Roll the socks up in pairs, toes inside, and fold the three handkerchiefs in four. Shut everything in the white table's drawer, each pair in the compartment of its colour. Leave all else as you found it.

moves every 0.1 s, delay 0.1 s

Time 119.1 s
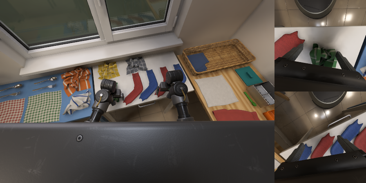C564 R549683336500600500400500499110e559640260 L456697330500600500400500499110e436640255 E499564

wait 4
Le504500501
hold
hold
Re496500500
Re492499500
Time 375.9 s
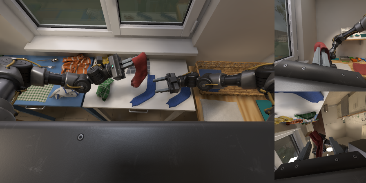C564 R522643330402510486514500401060e622584305 L499596339593466517526525407004e383585313 E500564

hold
hold
hold
hold
hold
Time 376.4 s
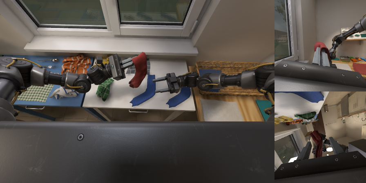C564 R522643330402510486514500401060e622584305 L499596339593466517526525407004e383585313 E500564

hold
hold
hold
hold
hold
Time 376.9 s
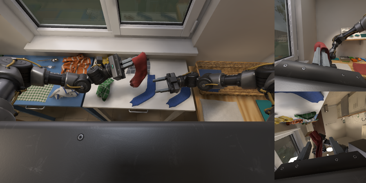C564 R522643330402510486514500401060e622584305 L499596339593466517526525407004e383585313 E500564

hold
hold
hold
hold
hold
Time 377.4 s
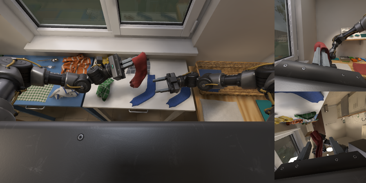C564 R522643330402510486514500401060e622584305 L499596339593466517526525407004e383585313 E500564

R494501501500503502500
R487501503500506505504e494513497
R482502504500509507500
R479502505501512508506
R477502505501513509500
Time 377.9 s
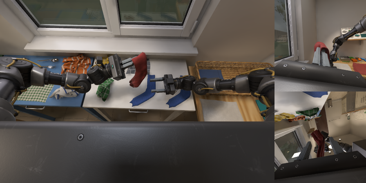C564 R516644331400503496504501400066e620589304 L499597339593466517526525407004e383585312 E500564

R477502505500513509503
R478502506500513509500
R479502506500513509500
R483501504500511508500
R489501503500508505500
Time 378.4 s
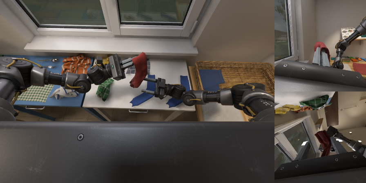C564 R505645334403486518482500402069e612605297 L499597339593466517526525407004e383585313 E500564

R495501502
R498500500500501501500
hold
hold
hold
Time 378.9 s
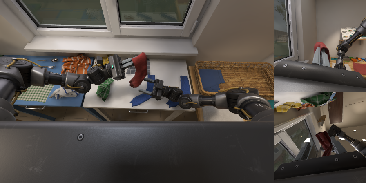C564 R503645334404483523477500403069e609610294 L499597339593466517526525407004e383585313 E500564

hold
hold
R499500500
hold
hold
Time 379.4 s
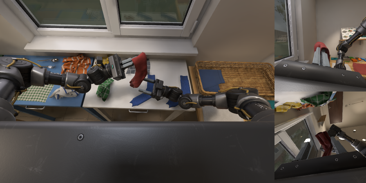C564 R502645334404483523477500403069e609610294 L499597339593466517526525407004e383585313 E500564

hold
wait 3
R500500498501503501500
R500499497501506501500
R498499497501509502500
R497498499501511502500e496511490
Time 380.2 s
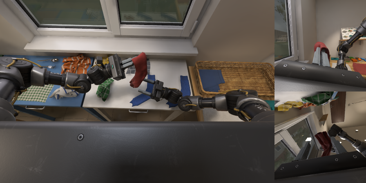C564 R502644334406482529471500404069e609611293 L499597339593466517526525407004e383585312 E500564

R495499499501512502500
R494498500501512502500
R493498501501512503500
R492498502501512503497
R489497504501512502500
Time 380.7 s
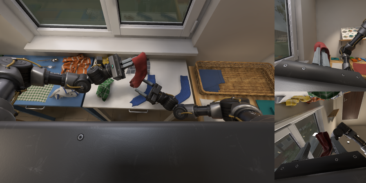C564 R499644334415477548451500413069e606618287 L499596339593466517526525407004e383585313 E500564

R486495505501511502500
R483494509502511502496
R482494512502509502494e474511500
R484494511501507501500e479507503
R489496508500504501500
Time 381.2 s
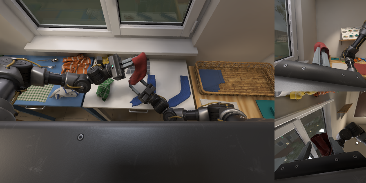C564 R492641338426473561436501423060e594626283 L499596339593466517526525407004e383585313 E500564

R495498503500502501500
hold
hold
hold
hold
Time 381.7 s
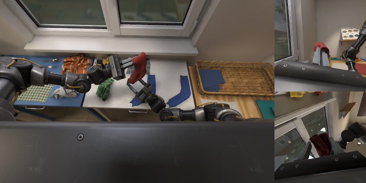C564 R489640340428472564433500425060e590627284 L499596339593466517526525407004e383585313 E500564

hold
hold
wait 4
R499500499500500500510
R497501497500500500527
R496501496
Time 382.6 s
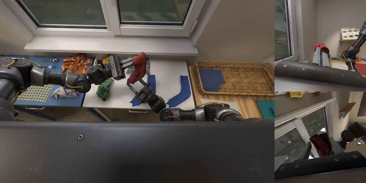C564 R489640340428472564433500425060e590627283 L499596339593466517526525407004e383585313 E500564

R496502495499500500522
R497501496
R498501497
hold
hold
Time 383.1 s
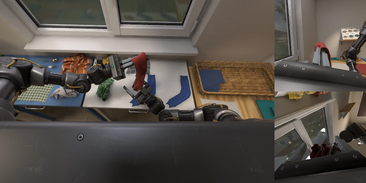C564 R487641338428472564433500425095e589628282 L499596339593466517526525407004e383585313 E500564

hold
hold
hold
hold
hold
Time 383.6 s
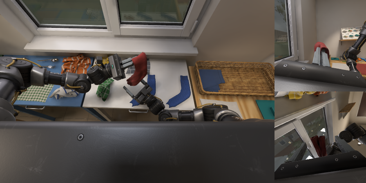C564 R487641338428472564433500425095e589628282 L499596339593466517526525407004e383585313 E500564

hold
hold
hold
hold
hold
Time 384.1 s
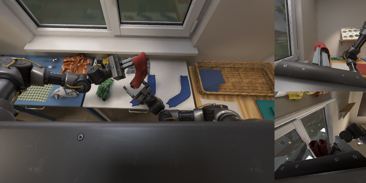C564 R487641338428472564433500425095e589628282 L499596339593466517526525407004e383585313 E500564

hold
hold
hold
hold
hold
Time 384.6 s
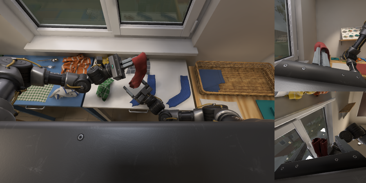C564 R487641338428472564433500425095e589628282 L499596339593466517526525407004e383585313 E500564

hold
hold
hold
hold
hold
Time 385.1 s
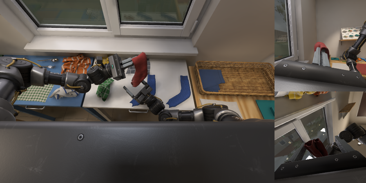C564 R487641338428472564433500425095e589628282 L499596339593466517526525407004e383585313 E500564

hold
hold
R500500499500500499495
hold
hold
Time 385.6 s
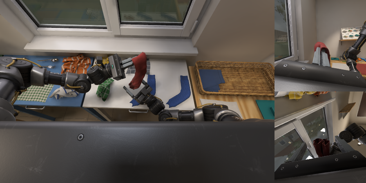C564 R487641338428473564433500425095e589628282 L499596339593466517526525407004e383585313 E500564

R500500500500500500495
R500499500500500500495
R500499500500500501495
R500500500500500500495
R500500500500500500495
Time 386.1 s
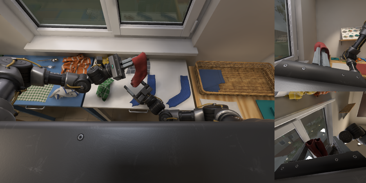C564 R487641338428473564433500425083e589628282 L499596339593466517526525407004e383585313 E500564

R500500500500500500495
R500500500500500500495
R500500500500500500495
R500500500500500500495
R500500500500500500495
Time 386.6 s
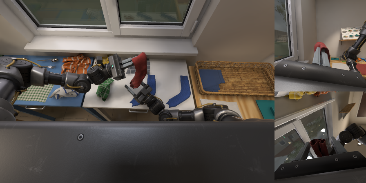C564 R487641338428473564433500425070e589628282 L499596339593466517526525407004e383585313 E500564

R500500500500500500495
R500500500500500500495
R500500500500500500495
R500499500500500500495
R500499500500500500495
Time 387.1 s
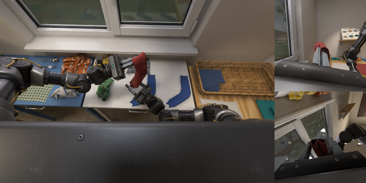C564 R487641338428473564433500425058e589628282 L499596339593466517526525407004e383585313 E500564

R500500500500500500495
R500500499500500500495
R500500499500500500495
R500500500500500500495
R500500500500500500495
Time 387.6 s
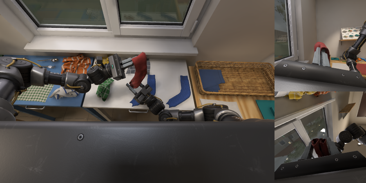C564 R487641337428473564433500425045e589628282 L499596339593466517526525407004e383585313 E500564

R500500500500500500495
R500500500500500500495
R500500500500500500495
R500500500500500500495
R500500500500500500495
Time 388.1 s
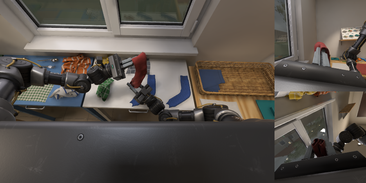C564 R487641338428473564433500425033e589628282 L499596339593466517526525407004e383585313 E500564

R500500500500500500495
R500499500500500500495
R500499500500500500495
R500500500501500500495
R500500500501500500495
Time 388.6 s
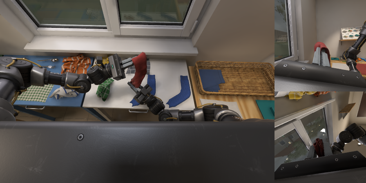C564 R487641338428473564433500425020e589628282 L499596339593466517526525407004e383585313 E500564

R500500499500500500495
R501500499499500500495
R501500500500500500497
R500500500500500500497
hold
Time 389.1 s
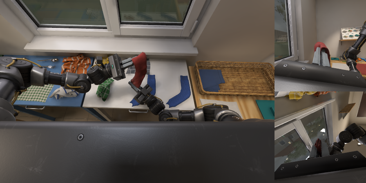C564 R487641338428473564433500425009e589628282 L499596339593466517526525407004e383585313 E500564

R500500500500500500497
hold
hold
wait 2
R500500500500500500505
hold
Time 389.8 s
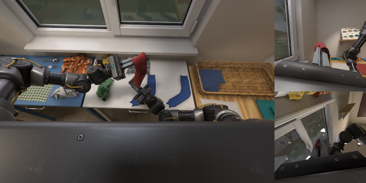C564 R487641338428473564433500425004e589628282 L499596339593466517526525407004e383585313 E500564

hold
hold
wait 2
R500499499500496499500 L500500499500500501500
R501499499499493497500 L500500499500500502500
R502499499498489495500 L500500500500500503500
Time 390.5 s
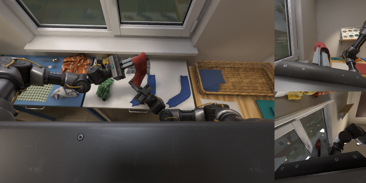C564 R487641338426474562436501423005e590627283 L499596339593467517526525407004e383585313 E500564

R503499498498487494500 L500499500500500503500
R503499498498486494500e520476523 L500499500500500503500
R503499498498486494500 L499500500500500503500
R504499498498486494500 L499500500500500504500
R504499498498485493500 L499500500500500504500
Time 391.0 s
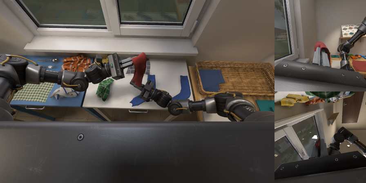C564 R488640337411484544456503411005e600617293 L499596339595472517524526407004e382582313 E500564

R504499497499485493500 L500500500500500503500
R504499498499486494500 L500500500500500503500
R504499497498486494500 L500499500500500504500
R504499498498486493500 L499499500500500504500
R505499497498485493500 L499500499500500504500
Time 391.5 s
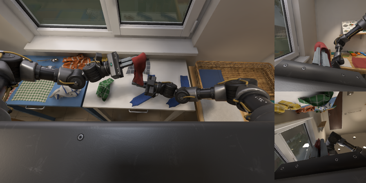C564 R491640335402496519481504402005e606605302 L499596339596479517523528407004e380578314 E500564

R505499497498486494500e500475520 L500500500500500503500
R505498497498486494500e498475520 L500500500500500503500
R504499497498486494500 L499500500500500503500
R504499498498489495500 L499500500500500503500
R503499499499492496500 L500500499500500502500
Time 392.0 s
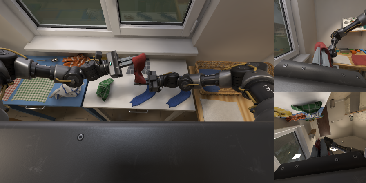C564 R493639334400507496504501400005e607592312 L498596339597484518522529407004e378574314 E500564

hold
hold
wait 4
L500500500
R500501499
R500503499
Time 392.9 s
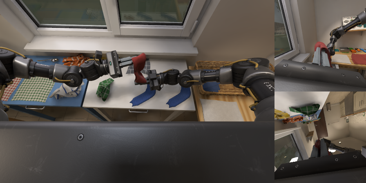C564 R494639334401510490510500401005e606589314 L498596339597485518521529407004e378574314 E500564

R500505500
R500506500
R500506499
R500506499
R500505500
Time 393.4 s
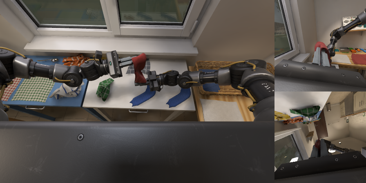C564 R494642333401510490510500401005e605591314 L498596339597485518521529407004e378574314 E500564

R500505500
R500505500
R500506500
R500506500
R500506499
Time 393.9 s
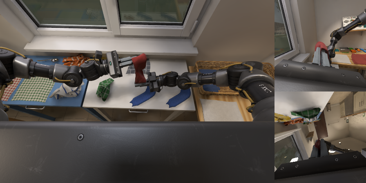C564 R494645334401510490511500401005e604593313 L498596339597485518521529407004e378574314 E500564

R500506500
R500506500
R500504500
R500502500
R500501500
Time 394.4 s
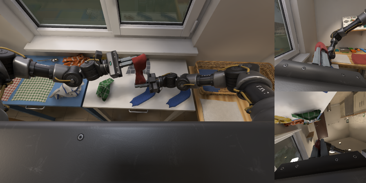C564 R494648334401510490510500401005e603595313 L498596339597486518521529407004e378574314 E500564

hold
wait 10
R499500499 L501500500496501499500
L503501500491501498500
R498500498 L504502500487502497500e505502503
R498501498500499500500 L505502500485503497500
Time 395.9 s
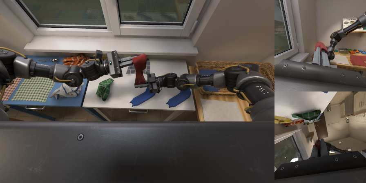C564 R494648334401510490510500401005e603595313 L499597339597485518521523405004e378574314 E500564

R498501498 L505501500485503496500
R498500499 L504502499484502496500
R498500499 L503502499484502496500
R498500499 L502502499484503496500
R498501499 L501502500484503496500
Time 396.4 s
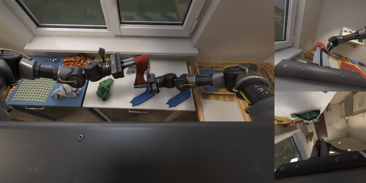C564 R493648333401510489511500401005e602595313 L501598339597484518517493402004e380577315 E500564

R498501499 L501503501483503497500
L500503500483502498500
R498500499 L500503500484502498500
R498500499 L500502500484503497500e501501500
R498500499 L500502500484503497500
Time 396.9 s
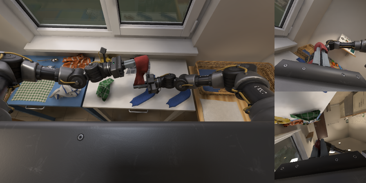C564 R492648333401510489511500401005e602595313 L501599339597484518512466407004e380579313 E500564

R499501500 L500503500483502498500
R498501500 L500503500483502498500
L500503499484503497500
R498500499 L500503499484503497500
R498501499 L500503500483503498500
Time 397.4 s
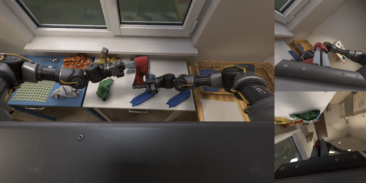C564 R491649332401510489511500401005e601596313 L501601339597485518505439421004e380581313 E500564

L500502500483502498500e499499500
R499500500 L500503500484502498500
R498500500 L500503500484502497500
L500502500483503497500
R498500500 L500502500483503498500
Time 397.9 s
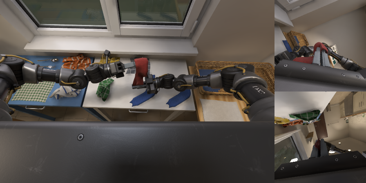C564 R490649332401510489511500401005e600596313 L501603339597486518498416445004e380582312 E500564

R498500500 L500502500484502498500
L500502500484502498500
R499500499 L500503500483502498500
R498500499 L500503500483502498500e500500500
L499502500484501498500
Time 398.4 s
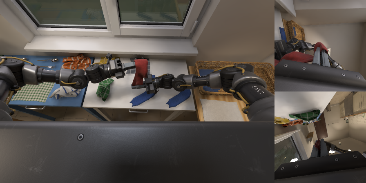C564 R489649332401510489511500401005e600596313 L501604339598487518493405471004e379583311 E500564

R499500500 L499502500484501498500
R499500500 L499502500483502497500
R498500499 L499501500483502497500
R498500499500500501500 L499502500484502498500
L499503499484502498500
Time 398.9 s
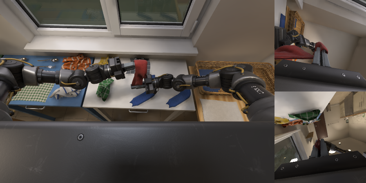C564 R488649332401510489511500401005e599597313 L501605339598489518488401505004e379584310 E500564

R499499500 L500502499483502498500e500499501
L500502500483502498500
R499499500 L499501500483502498500
R499500500 L499502500484502498500
L499501500487501498500
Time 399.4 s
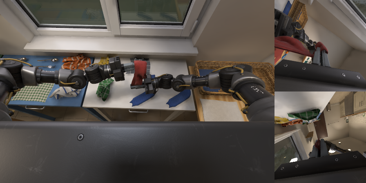C564 R488648332401509489511500401005e599597313 L500607339598491518485408535004e378584309 E500564

R499500500 L499501500491501499500
hold
hold
hold
hold
hold
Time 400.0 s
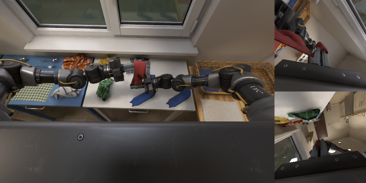C564 R487648332401509489511500401005e599597313 L500607339598492517484413548004e378584309 E500564

hold
L500500499495500499500
R499499499 L500501499491500498500
R499499499499500501500 L500501500488501498500
L500501500485501498500
R499500500 L500502500483501497500e500500500
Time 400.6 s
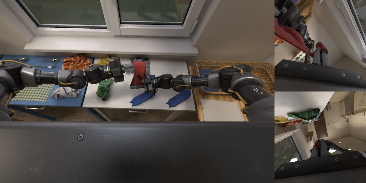C564 R487648332401509489511500401005e599597313 L500608339598492518483420557004e377585308 E500564

R498499500 L500502500483501497500
R498499499 L500502500484501498500
R498499499500500501500 L499502500484501498500
L499502499483501497500
R498500500 L500502499483501497500
